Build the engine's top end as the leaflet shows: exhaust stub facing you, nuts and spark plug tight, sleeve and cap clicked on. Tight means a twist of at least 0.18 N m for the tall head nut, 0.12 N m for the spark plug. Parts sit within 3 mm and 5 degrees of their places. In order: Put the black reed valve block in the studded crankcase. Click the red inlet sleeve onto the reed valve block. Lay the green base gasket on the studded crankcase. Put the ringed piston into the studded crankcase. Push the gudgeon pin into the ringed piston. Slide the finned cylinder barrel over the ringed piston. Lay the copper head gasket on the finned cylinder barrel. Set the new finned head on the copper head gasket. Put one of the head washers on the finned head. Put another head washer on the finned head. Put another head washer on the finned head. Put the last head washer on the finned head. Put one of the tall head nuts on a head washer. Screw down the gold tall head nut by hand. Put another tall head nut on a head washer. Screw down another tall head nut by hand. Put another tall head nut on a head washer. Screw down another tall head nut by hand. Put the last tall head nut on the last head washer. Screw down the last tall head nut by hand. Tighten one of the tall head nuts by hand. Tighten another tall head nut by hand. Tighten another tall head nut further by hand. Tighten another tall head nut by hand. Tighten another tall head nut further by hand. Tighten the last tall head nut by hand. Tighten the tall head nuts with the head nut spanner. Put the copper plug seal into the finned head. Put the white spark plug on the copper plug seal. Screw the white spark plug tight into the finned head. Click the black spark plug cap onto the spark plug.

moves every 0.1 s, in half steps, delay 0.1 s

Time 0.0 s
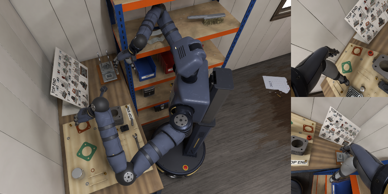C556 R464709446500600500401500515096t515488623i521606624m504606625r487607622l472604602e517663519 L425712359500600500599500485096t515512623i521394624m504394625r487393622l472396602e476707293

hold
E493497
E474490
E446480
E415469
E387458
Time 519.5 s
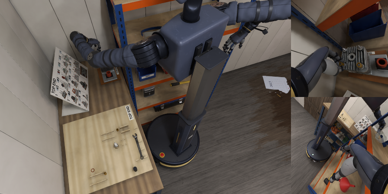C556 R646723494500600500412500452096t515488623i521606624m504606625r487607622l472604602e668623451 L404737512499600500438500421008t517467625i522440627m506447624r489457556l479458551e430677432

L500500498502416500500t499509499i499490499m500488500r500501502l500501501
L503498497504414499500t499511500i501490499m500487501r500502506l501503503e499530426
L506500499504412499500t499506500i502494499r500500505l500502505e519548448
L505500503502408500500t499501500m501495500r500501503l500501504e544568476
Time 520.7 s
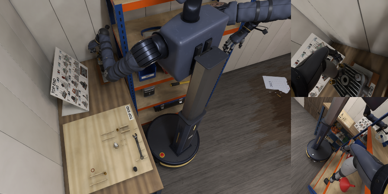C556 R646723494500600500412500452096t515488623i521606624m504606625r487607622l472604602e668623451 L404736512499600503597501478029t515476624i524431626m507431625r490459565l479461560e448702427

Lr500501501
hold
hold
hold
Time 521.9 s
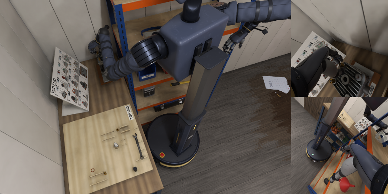C556 R646723494500600500412500452096t515488623i521606624m504606625r487607622l472604602e668623451 L404737512500600500598500479019t515471624i524438626m507437625r490460566l479461560e449702428

L500500498500506500500t500496500i500507499m500505500
L498500500500532500500t500496500i500507499m500505500
L498500500500560500500t500498500i500506500m500505500
L498500498500576500500t500501500i500499500m500505500
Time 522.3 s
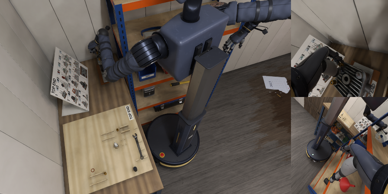C556 R646723494500600500412500452096t515488623i521606624m504606625r487607622l472604602e668623451 L404737512500600500593500463009t515468625i524446625m507443625r490460566l479461560e447702426

L498500498502578500500m500506500
L498500500502578498500t500487496i498508497m499504497r500500499l500499499
L500500500502572498500t502475491i497514495m499508494r500500497l500500497
L500498500502546500500t503469486i495518492m499511492
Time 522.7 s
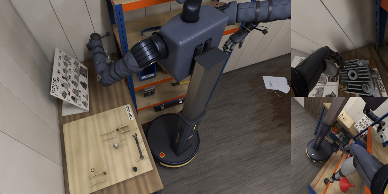C556 R646723493500600500412500452096t515488623i521606624m504606625r487607622l472604602e668623451 L404737512500600499558499418005t515467624i525445626m506449624r490460566l479461559e440698416

L500498500t504470487i495518492m499509495r500500497l501500497
Lt503474490i497518493m498508496r500500497
Lt502480493i498515494m498505498l501499497
Lt505480492i494513495m500503499r500500497
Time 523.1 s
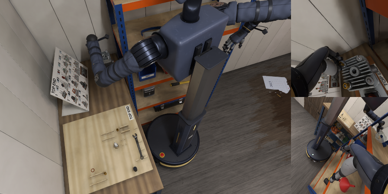C556 R645723494500600500412500452096t515488623i521606624m504606625r487607622l472604602e668623451 L404737511500600500546500411000t513461622i526447625m505455620r490460562l479461556e438696414

Lt505481492i495516494m500503499r500499497l500500498
Lt505481492i496516494l500500498
Lt505478490i495517493m500504498r500499498
Lt505476488i494518492m500505497r500499498l500499498
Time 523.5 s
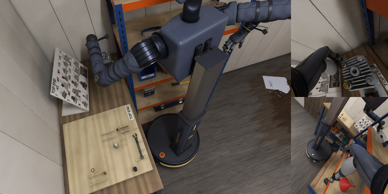C556 R646723493500600500412500452096t515488623i521606624m504606625r487607622l472604602e668623451 L404737511500600500547500412000t513459622i526447626m505455621r490459558l479460553e438696414

hold
Lr500499499l500499499
Li500523490r500499499l500499499
hold
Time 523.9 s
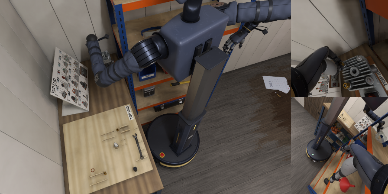C556 R646723493500600500412500452096t515488623i521606624m504606625r487607622l472604602e668623451 L404737511500600500546500411000t514462623i518443627m506458620r490458557l479459551e438696414

Lt502472487r499499499
L506502507500508500500i495522491
L506502507500528500500
L506502509500546498500i493520492r500499500
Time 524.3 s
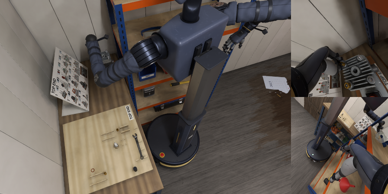C556 R645723493500600500412500452096t515488623i521606624m504606625r487607622l472604602e668623451 L403737511500600500545500411000t514462623i527444627m506457621r490458556l478458551e438696414

L508502508500552498500
L508502506500544500500
L510502506500524500500
hold
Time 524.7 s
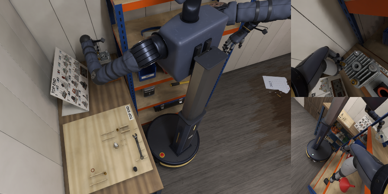C556 R645723493500600500412500452096t515488623i521606624m504606625r487607622l472604602e668623451 L403737512500600500511500401000t514461623i530446627m506456621r490457556l478458551e434692415

hold
hold
Lt504473488
hold
Li489519491
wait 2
